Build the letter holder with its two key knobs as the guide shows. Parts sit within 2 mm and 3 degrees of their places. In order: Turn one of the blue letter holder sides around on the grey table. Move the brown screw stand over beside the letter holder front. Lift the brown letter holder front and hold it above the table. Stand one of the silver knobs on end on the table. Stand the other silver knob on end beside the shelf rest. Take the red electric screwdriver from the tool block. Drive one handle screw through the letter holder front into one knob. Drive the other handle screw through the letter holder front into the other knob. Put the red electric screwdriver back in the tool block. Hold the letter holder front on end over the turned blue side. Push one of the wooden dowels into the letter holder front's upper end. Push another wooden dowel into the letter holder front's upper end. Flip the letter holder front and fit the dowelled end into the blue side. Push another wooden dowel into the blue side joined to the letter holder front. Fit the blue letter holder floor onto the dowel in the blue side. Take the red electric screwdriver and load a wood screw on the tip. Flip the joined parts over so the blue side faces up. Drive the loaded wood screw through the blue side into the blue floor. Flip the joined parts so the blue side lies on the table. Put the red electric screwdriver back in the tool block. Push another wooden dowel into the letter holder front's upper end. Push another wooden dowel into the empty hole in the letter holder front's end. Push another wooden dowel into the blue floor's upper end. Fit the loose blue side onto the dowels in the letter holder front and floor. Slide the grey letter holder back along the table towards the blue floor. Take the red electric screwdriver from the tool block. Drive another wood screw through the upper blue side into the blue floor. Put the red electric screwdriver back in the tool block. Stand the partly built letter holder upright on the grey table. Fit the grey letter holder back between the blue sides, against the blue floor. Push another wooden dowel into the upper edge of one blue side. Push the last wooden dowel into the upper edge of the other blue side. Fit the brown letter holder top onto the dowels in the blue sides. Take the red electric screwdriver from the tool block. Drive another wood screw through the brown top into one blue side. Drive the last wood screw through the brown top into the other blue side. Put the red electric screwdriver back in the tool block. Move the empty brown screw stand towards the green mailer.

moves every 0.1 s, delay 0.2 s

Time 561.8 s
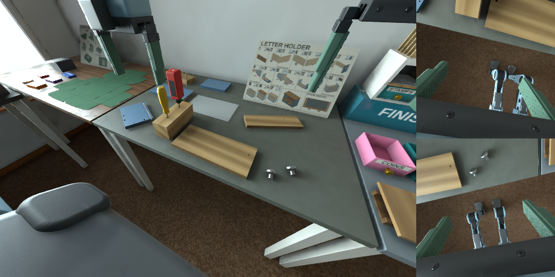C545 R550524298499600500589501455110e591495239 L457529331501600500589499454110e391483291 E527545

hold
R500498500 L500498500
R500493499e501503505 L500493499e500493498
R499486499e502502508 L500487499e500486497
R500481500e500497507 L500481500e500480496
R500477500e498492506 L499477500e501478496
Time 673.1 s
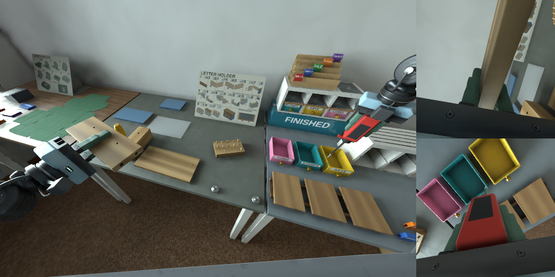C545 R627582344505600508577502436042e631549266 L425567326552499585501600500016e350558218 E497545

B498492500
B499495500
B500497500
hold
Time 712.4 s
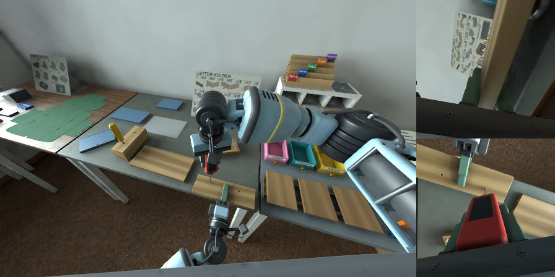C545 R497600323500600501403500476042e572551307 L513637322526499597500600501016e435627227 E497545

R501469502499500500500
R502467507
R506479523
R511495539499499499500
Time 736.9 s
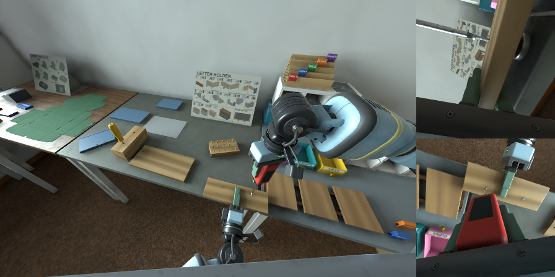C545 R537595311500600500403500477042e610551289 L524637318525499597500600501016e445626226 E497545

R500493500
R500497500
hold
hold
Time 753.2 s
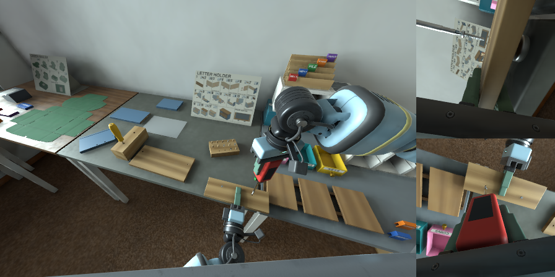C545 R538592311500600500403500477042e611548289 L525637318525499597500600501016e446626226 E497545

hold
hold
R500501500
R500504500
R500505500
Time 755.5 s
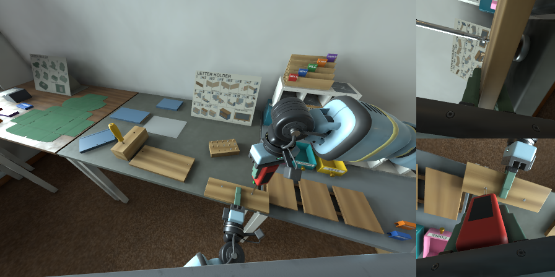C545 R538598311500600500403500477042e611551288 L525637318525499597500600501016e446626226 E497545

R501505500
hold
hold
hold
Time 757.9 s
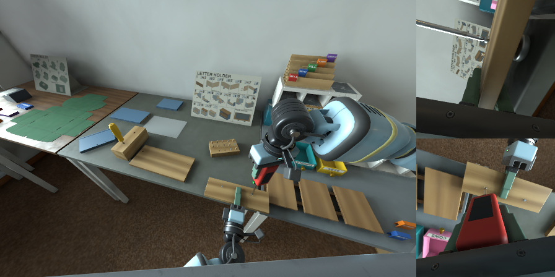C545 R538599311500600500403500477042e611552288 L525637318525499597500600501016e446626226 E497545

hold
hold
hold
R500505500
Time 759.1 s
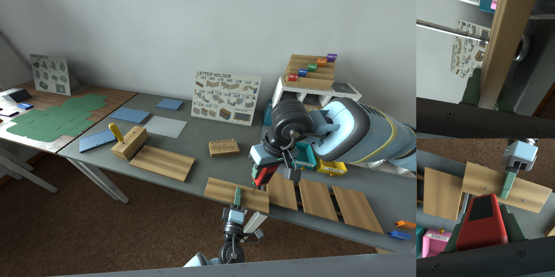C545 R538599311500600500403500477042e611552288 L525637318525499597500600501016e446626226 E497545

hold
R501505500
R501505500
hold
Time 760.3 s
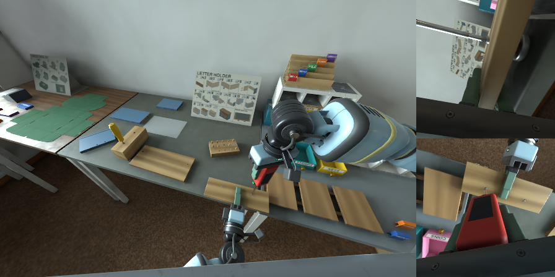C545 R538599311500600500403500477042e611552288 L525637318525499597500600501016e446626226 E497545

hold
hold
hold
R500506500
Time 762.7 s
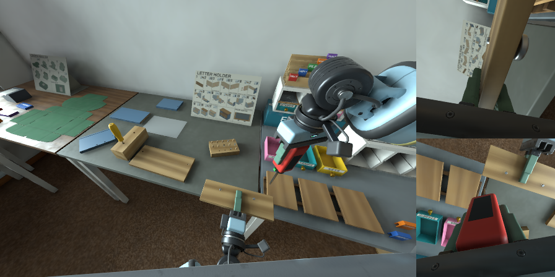C545 R551578312499600500403500476042e618543282 L522623307525499597500600501016e436626229 E497545

L490472468e491500486
L492478475e493500491
L495485484e497500489
L498493492
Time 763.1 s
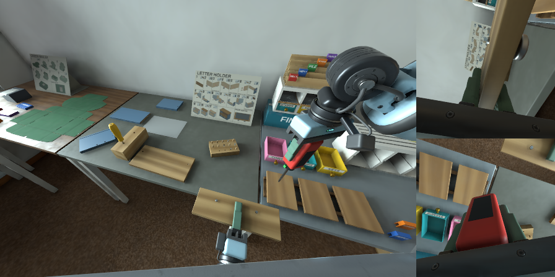C545 R556576312500600500403500476042e622542278 L517610293525499597500600501016e431627220 E497545

hold
hold
hold
hold
R500497499 L500497500
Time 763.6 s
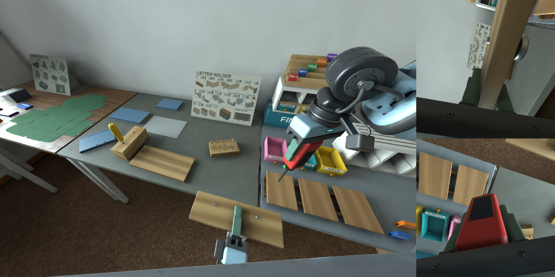C545 R556576312500600500403500476042e622542278 L516608290525499597500600501016e431627217 E497545

R500490499501500500500e498499501 L500491500e501492501
R500482500e495497500 L500483501501500500500e499483506
R499476500501500500500e494491499 L500477501e497476512
R500475500e494488497 L500476500501500500500e496474516
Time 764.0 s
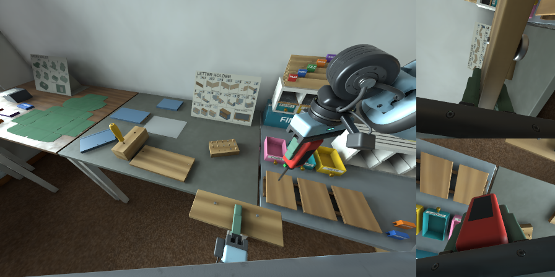C545 R556575314500600502403500476042e621545280 L516607292525498597500600502016e430628220 E497545

R500474499e494485496 L500475500e496473517
R500478499e494486494 L500479500e496473515
R499485500e494488493 L500485499499500500500e495473514
R499494501499500500500e495494494 L500493498498500500500e495478514
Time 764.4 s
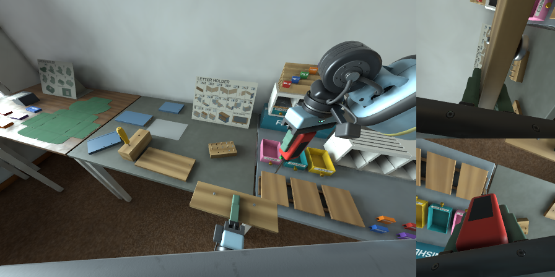C545 R556575320500600502403500476042e618550286 L516608299525497597500600503016e429629232 E497545

R500502501e496503498 L500501498e497489509
R500504500499500500500
hold
hold
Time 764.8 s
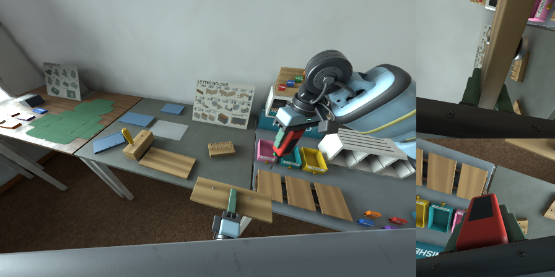C545 R555581326500600500403500476042e616555290 L516612304525499597500600501016e427627243 E497545

L500498500500500500500
hold
Le499497511
Le498494521
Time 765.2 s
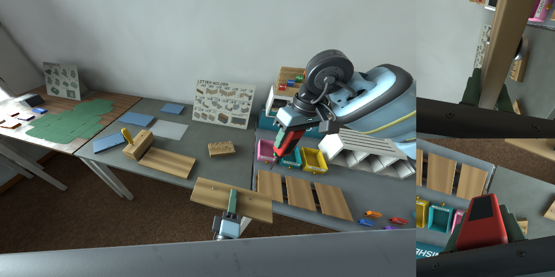C545 R555580326500600501403500476042e616555290 L516612304525499597500600501016e427627243 E497545

Le498494521
hold
hold
hold
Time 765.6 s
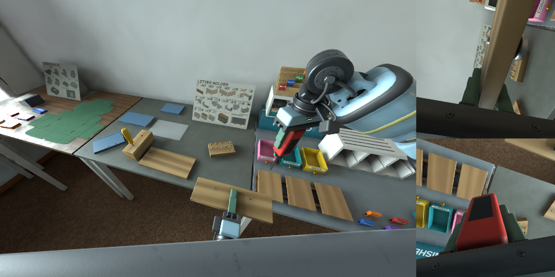C545 R555580326500600500403500476042e616555290 L516612304525499597500600501016e426625250 E497545

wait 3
B501501500
B502503500
B503506500
B504509500
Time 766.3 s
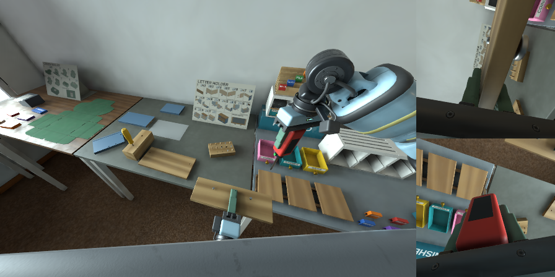C545 R555580326500600501403500476042e615555290 L516611304525499597500600501016e426625250 E497545

B505511500
B507512500
B508514500
B509517499
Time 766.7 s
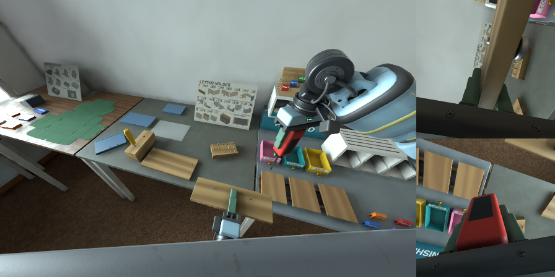C545 R555580326500600501403500476042e616555290 L516611304525499597500600501016e427625250 E497545

B510519499
B511521500
B512523500
B513525500
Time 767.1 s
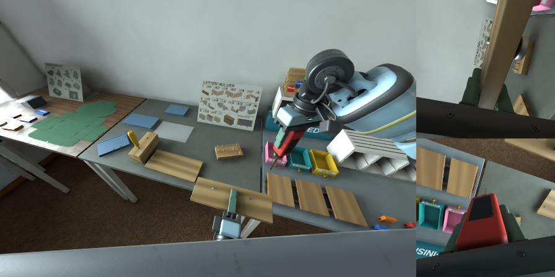C545 R555580326500600501403500476042e616555290 L516611304525499597500600501016e426625250 E497545

B514526499
B515528499
B516530499
R500499500 B517531500
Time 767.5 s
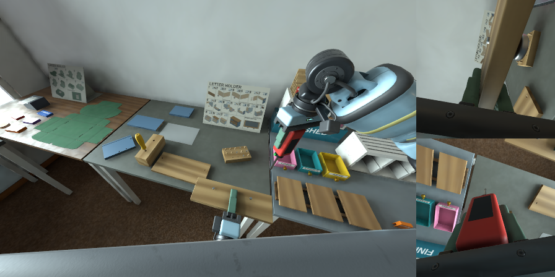C545 R555580326500600501403500476042e615555290 L516611304525499597500600501016e426625250 E497545

B518532500
B518534500
B519535499
B519536499
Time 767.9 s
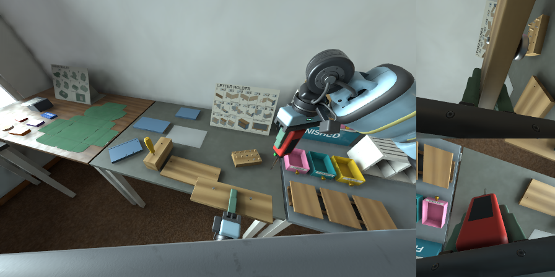C545 R555580326500600501403500476042e615555290 L516611304525499597500600501016e426625250 E497545

B520537499
B520538500
B521539500
B521540499
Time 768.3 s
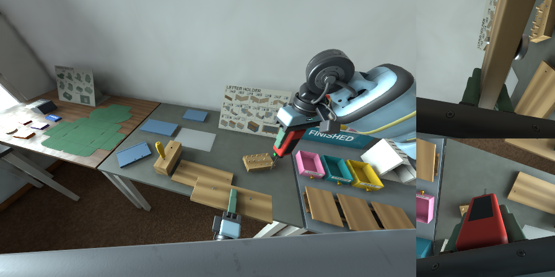C545 R555580326500600501403500476042e618555289 L516611304525499597500600501016e428625249 E497545

B521540499
B521540499
B522540499
B522540499
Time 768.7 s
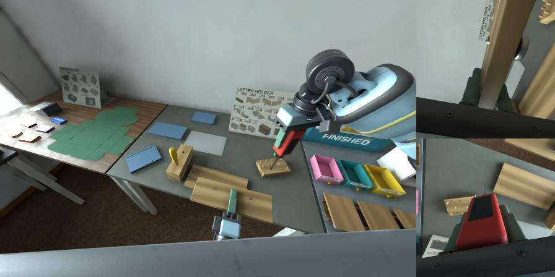C545 R555580326500600501403500476042e616555290 L516611304525499597500600501016e426625250 E497545

B521540500
B521540500
B521540499
B521540499
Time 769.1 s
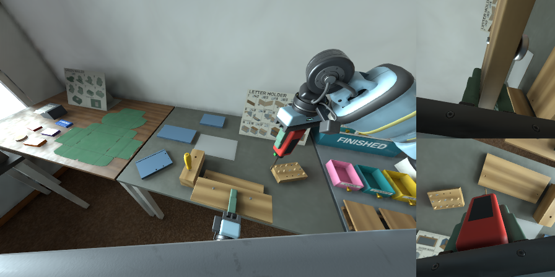C545 R555580326500600501403500476042e618555288 L516611304525499597500600501016e428625249 E497545

B521539500
B521538500
B520537499
B519536499
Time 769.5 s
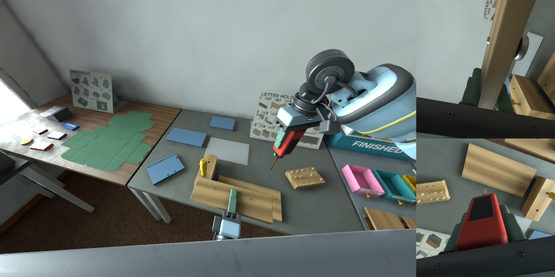C545 R555580326500600501403500476042e616555290 L516611304525499597500600501016e426625250 E497545

B519536499
B518535500
B518533500
B517531499
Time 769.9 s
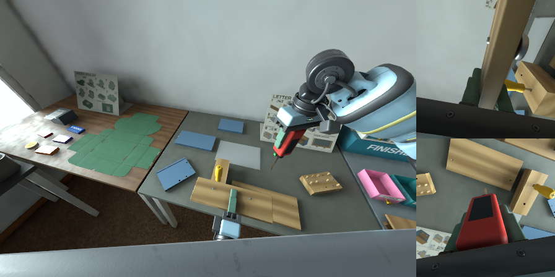C545 R555580326500600501403500476042e616555290 L516611304525499597500600501016e426625250 E497545

B516530499
B515528500
B514527500
B513525499
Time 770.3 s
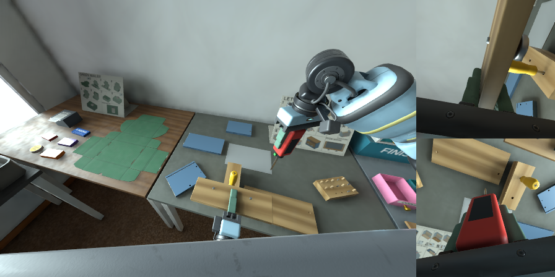C545 R555580326500600501403500476042e616555290 L516611304525499597500600501016e426625250 E497545

B512523499
B511521500
B511519500
B510517500
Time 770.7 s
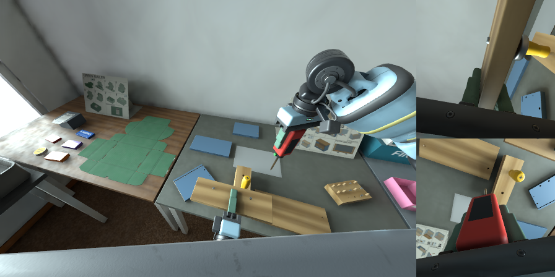C545 R555580326500600501403500476042e617555289 L516611304525499597500600501016e427625249 E497545

B508515500
B506513500
B505511499
B505508499
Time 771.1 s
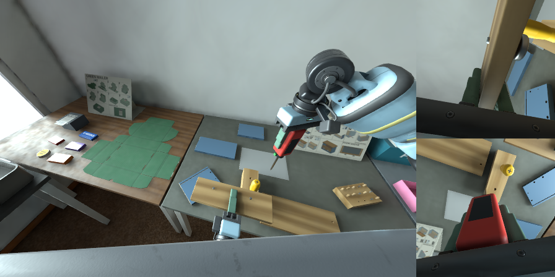C545 R555580326500600501403500476042e617555289 L516611304525499597500600501016e427625249 E497545

B504506500
B502504501
hold
hold
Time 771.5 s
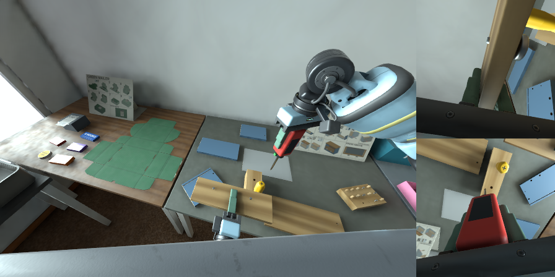C545 R555580326500600501403500476042e616555289 L516611304525499597500600501016e426625250 E497545

hold
hold
hold
hold
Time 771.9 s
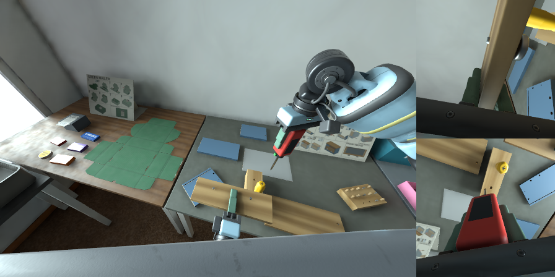C545 R555580326500600501403500476042e616555290 L516611304525499597500600501016e426625250 E497545

hold
R500502501500492500500e503494498 L489499506505503506500
R499506503500482500500e505487497 L478498513509506514500
R498508505500475500500e506483496 L471498519513508519500
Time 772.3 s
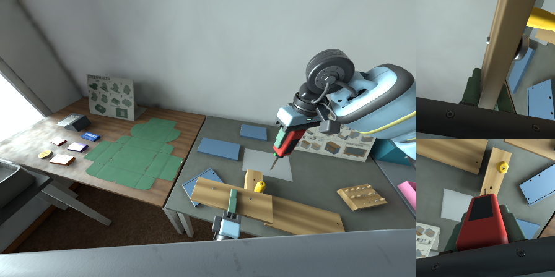C545 R555580326500600501403500474042e616555290 L516611304525499597499600502016e426625250 E497545

R498510505500471500500e503487498 L470499522516509522500
R499510505500469500500e501496499 L475500523518510524500
R499510505500469500500e499503501 L481501522517510524500
R499510505500469500500e499504501 L486502522517510524500
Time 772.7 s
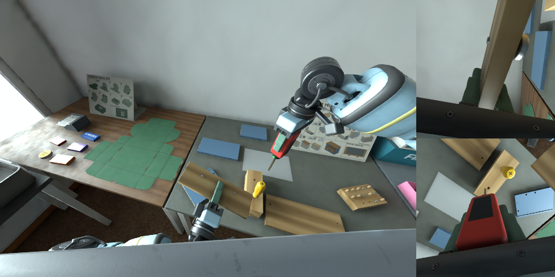C545 R555584328500600500420500440042e618549289 L504611313539488591472593524016e408617259 E497545

R499511504500469500500 L490504522517510524500
R498509504500469500500 L493504521517509523500
R498509505500469500500 L494505520516509523500
R499510505500469500500 L496507520515509523500
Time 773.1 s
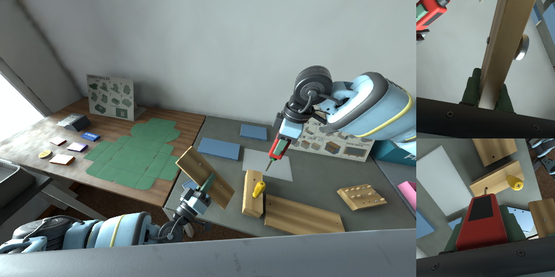C545 R554589330499600500456500410042e617551289 L498612322558484580447568551016e393605268 E497545

R499510505500469500500 L498508519515509522500
R498510505500468500500 L501509518515509520500e496479517
R498509505500468500500 L502510518514509520500e499480518
R499509504500469500500 L503512518513508519500e503483516
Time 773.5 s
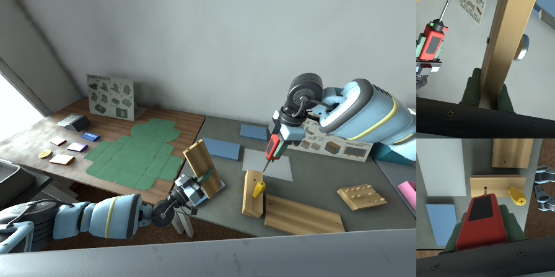C545 R554594333499600500502500400042e616553290 L497616331573489568439534571016e387595275 E497545

R499510504500469500500 L503515516512507517500e506487514
R499509505500469500500 L503520511508505512500
R498510505500469500500 L502526506504502506500
R498509505501469500500 L501522502
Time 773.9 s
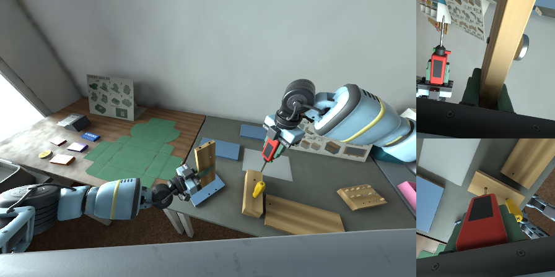C545 R553599335499600499552500415042e614555291 L498623339582499557443501582016e390587283 E497545

R498510504500469500500 L500514500
R499510504500469500500 L500506499
R499509505500470500500
R499507504500474500500 L500499500
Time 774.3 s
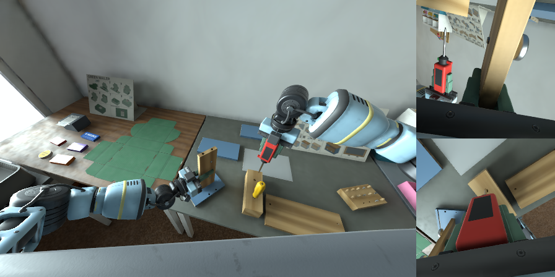C545 R552604337499600500585500448042e613557292 L498630339582499557443499582016e393590283 E497545

R499505503500481500500
R499502501500490500500
R500500500
R500499500500499500500
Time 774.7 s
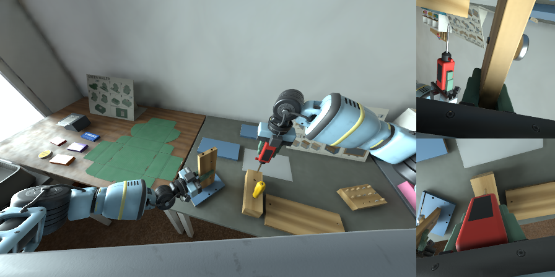C545 R552607339500600499597500474042e612558292 L498630339582499557443500582016e393590283 E497545

R500499500
hold
L500500500
L500502500
L500504499
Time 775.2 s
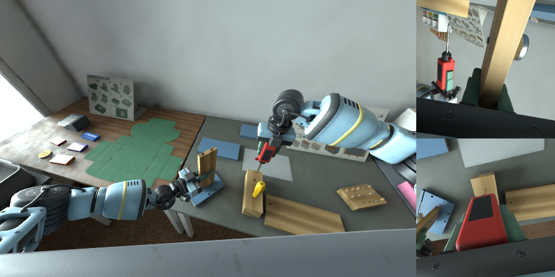C545 R552607339500600499597500475042e612558292 L498630339582499557443500582016e393590283 E497545

hold
hold
R496505492e502499499
R493511486501500500500
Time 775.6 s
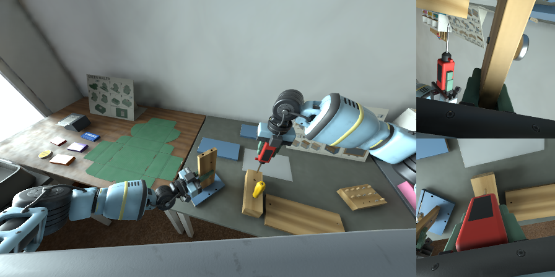C545 R552607339500600499597500475042e612558292 L498631339582499557443499582016e393590283 E497545

R495514487
R497514492
R499514496
R500512499
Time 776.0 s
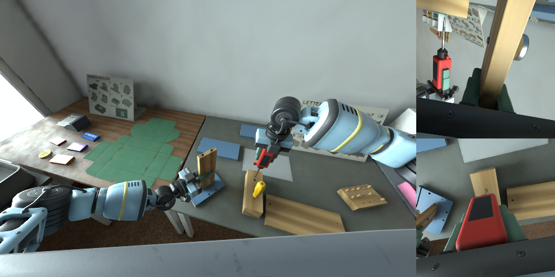C545 R550611335500600500597500475042e613559291 L498631339582498557443499582016e393591283 E497545

R500507500
hold
hold
hold
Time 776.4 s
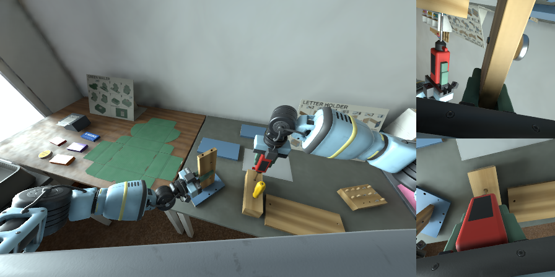C545 R550616333500600500597500475042e613561291 L498631339582499557443499582016e393591283 E497545

R500509501
R501519501
R501524501
R500523501
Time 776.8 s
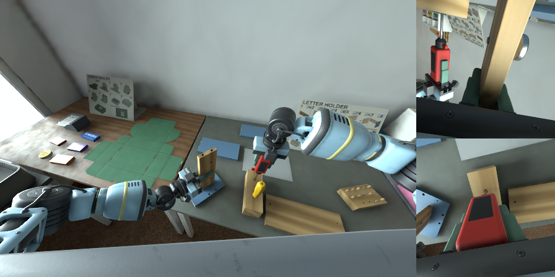C545 R550619334500600500597500475042e613562291 L498631339582499557443499582016e393591283 E497545

R500518501
R501512500501500499500
R500505501
hold
